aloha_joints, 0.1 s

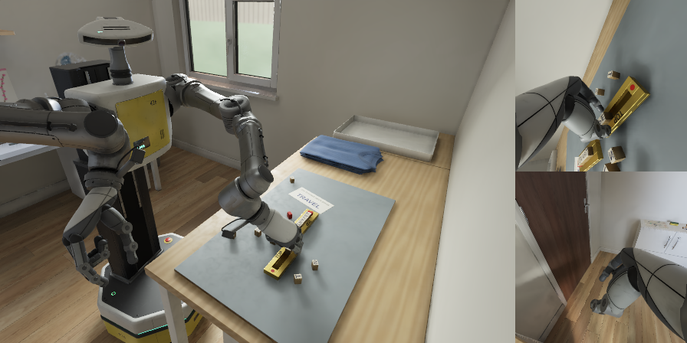R joints 125 100 -121 125 -118 92 -27, 501 -490 221, 53 -8 -85, -14 -99 0, 26, tips 14 21 134, 17 80 135, 7 47 80, -11 44 71. L joints 96 -1 -89 43 -126 78 -129, 719 -134 40, 10 50 -86, -99 16 -2, 17, tips 15 -27 134, 16 -74 136, 7 -47 80, -11 -43 71. Torso joints 626. Base. Camera 863 -708 622, -34 80 -50, 91 41 2
[1.680, -0.016, -1.557, 0.743, -2.191, 1.361, -2.247, 0.17, 0.015, -0.027, 0.134, 0.016, -0.074, 0.136, 0.007, -0.047, 0.080, -0.011, -0.043, 0.071, 2.177, 1.742, -2.112, 2.189, -2.054, 1.610, -0.469, 0.25, 0.014, 0.021, 0.134, 0.017, 0.080, 0.135, 0.007, 0.047, 0.080, -0.011, 0.044, 0.071, 0.626, 0.000, 0.000, 0.000]

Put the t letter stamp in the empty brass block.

[1.711, 0.007, -1.546, 0.772, -2.173, 1.380, -2.249, 0.22, 0.014, -0.022, 0.134, 0.016, -0.079, 0.136, 0.007, -0.047, 0.079, -0.011, -0.043, 0.071, 2.177, 1.743, -2.112, 2.190, -2.054, 1.611, -0.468, 0.25, 0.014, 0.022, 0.134, 0.017, 0.080, 0.135, 0.007, 0.047, 0.080, -0.011, 0.044, 0.071, 0.626, 0.000, 0.000, 0.000]
